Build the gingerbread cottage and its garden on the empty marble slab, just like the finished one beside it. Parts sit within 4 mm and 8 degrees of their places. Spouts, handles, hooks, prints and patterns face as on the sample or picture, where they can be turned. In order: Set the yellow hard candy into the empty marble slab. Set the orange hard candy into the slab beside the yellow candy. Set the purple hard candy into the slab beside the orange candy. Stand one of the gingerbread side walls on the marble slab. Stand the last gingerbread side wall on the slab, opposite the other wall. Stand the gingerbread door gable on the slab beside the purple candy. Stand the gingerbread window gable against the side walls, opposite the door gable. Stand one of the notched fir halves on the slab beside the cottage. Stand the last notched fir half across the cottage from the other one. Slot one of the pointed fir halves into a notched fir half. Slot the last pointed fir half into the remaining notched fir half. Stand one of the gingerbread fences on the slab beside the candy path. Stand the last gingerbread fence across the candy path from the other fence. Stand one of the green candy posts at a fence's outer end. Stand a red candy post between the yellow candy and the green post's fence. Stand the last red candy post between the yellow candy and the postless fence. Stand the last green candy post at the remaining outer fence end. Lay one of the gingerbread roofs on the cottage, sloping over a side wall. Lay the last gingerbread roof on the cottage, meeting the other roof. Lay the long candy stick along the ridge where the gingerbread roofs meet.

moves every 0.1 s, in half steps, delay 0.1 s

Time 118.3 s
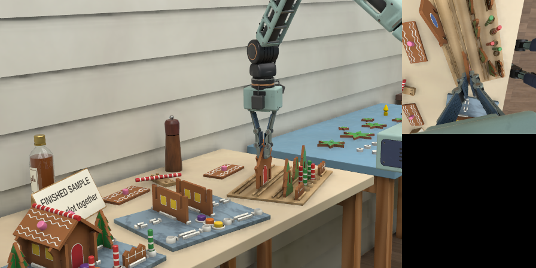C513 R540604676500600500590500456007e570473622

R457446449500512500500
R443466431500516500500
R436480422500518500500
R434482421500518500500
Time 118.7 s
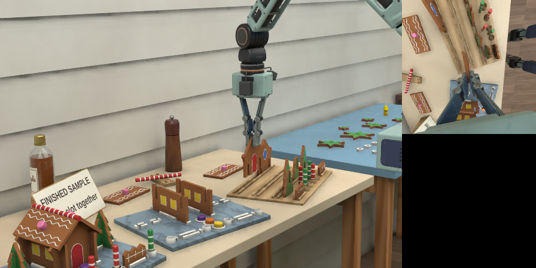C513 R530594663500600501585501448007e571467611

R434482421500518500500e479504443
R434482421500516500500
R433484418498516499500
R433482423498518499500
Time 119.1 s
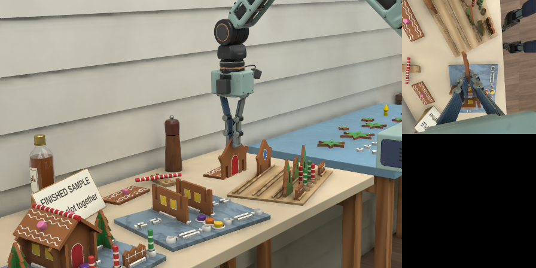C513 R516590646500600501578500437007e568467599

R435482423500518500500
R436482422500518500500
R438484422500518500500
R440486428499516502500
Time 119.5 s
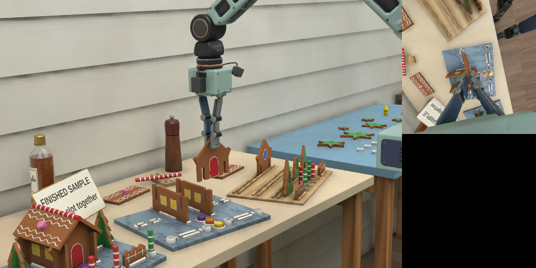C513 R501586629501600501568500427007e564470589

R452498441499512502500
R465510458500510500500
R481518478
R492516493
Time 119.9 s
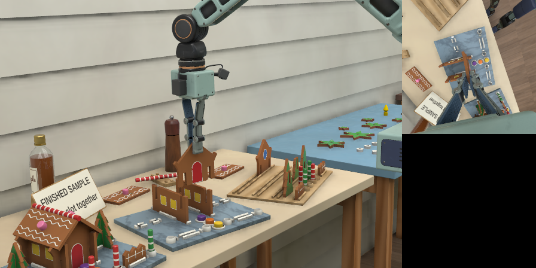C513 R492587618501600501562500421007e560474582

R500508500
R499504502499500502500
R500502500
hold
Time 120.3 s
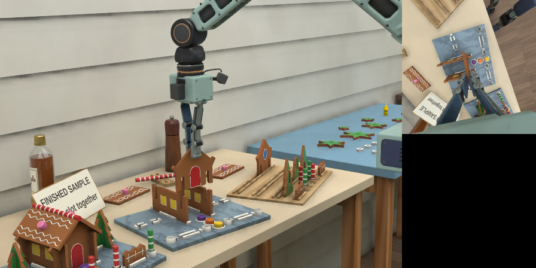C513 R491588617500600501561500421007e559475582

hold
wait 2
R500508500
R500516500
R500518500
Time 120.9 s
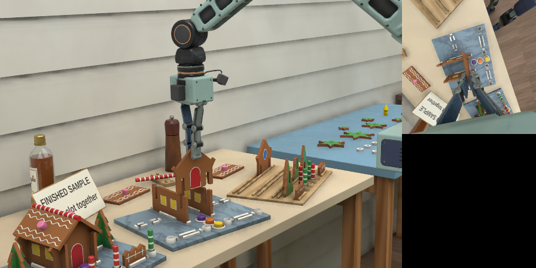C513 R492590617500600501561500421007e559475582

R499516502
R500520500
R500526500
R500534500
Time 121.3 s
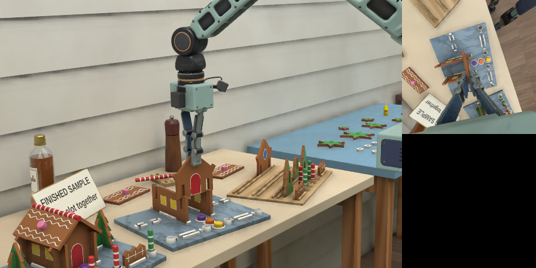C513 R491594617500600501561500421007e558477582

R500538500499500502500
R501542498
R500542500
R500536500
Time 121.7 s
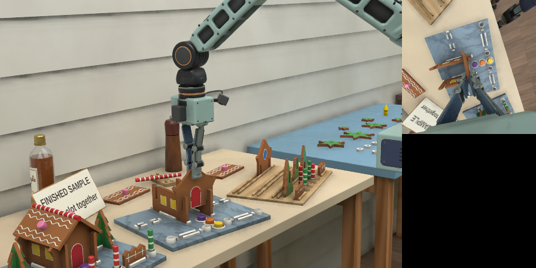C513 R491602617499600500562501421007e555481582

R500530500
R500520500
R500512500
R500506500
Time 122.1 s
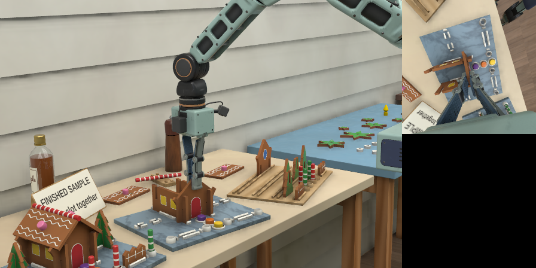C513 R491608617499600500561501421007e552484583

R500502500
hold
hold
R500502500500500500511
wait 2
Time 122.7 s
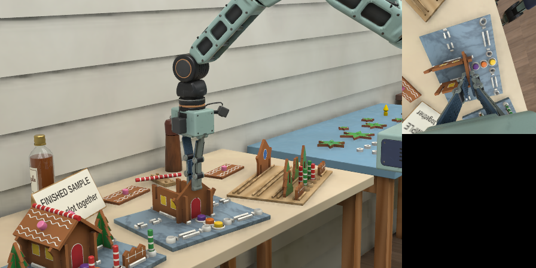C513 R491609617499600500561501421007e552485583

hold
hold
hold
R500482500500500500504
R502464505
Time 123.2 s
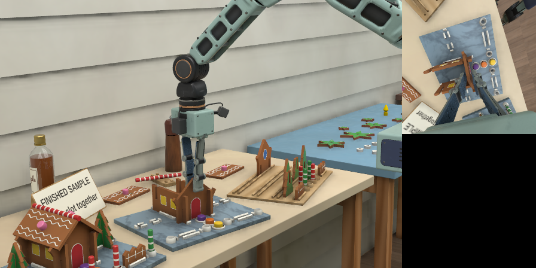C513 R491609617499600500561501421018e552485583

R513448522500496500500
R524442544500494500500
R535458569500492500500
R544482586500488500500
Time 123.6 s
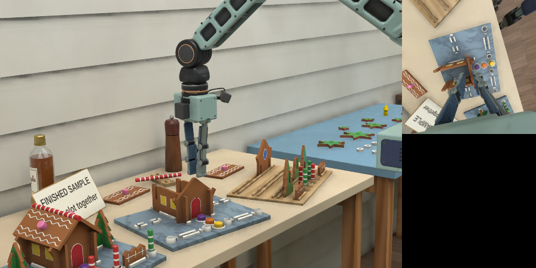C513 R494599622499600501563501423022e557478585

R548492593500488500500
R548492593500488500500
R548492592501488498500
R550492592501488498500
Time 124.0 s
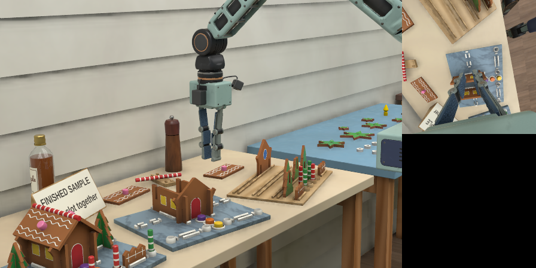C513 R504595642499600500570501428022e560474596

R549492594500488500500
R549492594500488500500e512502547
R548492593500488500500
R546494591501488498500
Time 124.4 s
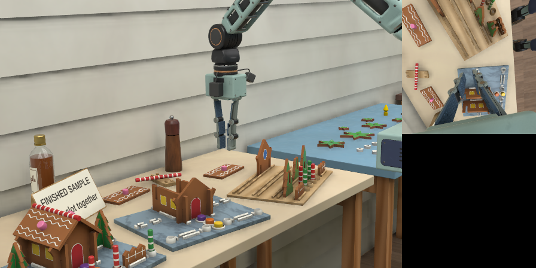C513 R515594662499600500576501435022e563473607

R549492594503488499500
R549492594502488501500
R548492593500488500500
R548494592500490500500
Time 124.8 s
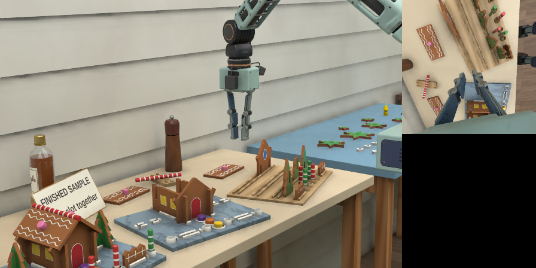C513 R526592682499600501582501443022e567475619

R550494592502490501500
R550492592502488501500
R548492593500488500500
R544494590500488500500
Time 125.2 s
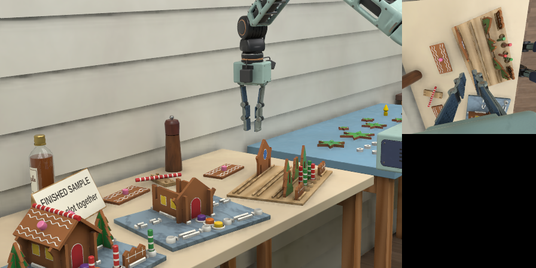C513 R537590702499600500587501450022e571479632

R537506570500490500500
R528516549502494501500
R513520527
R505516510
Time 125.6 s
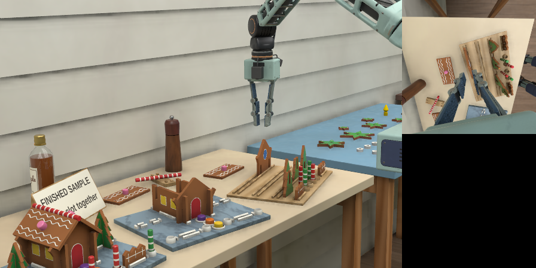C513 R545591718499600500590501456022e574485643

R499510502
R500506500
hold
hold
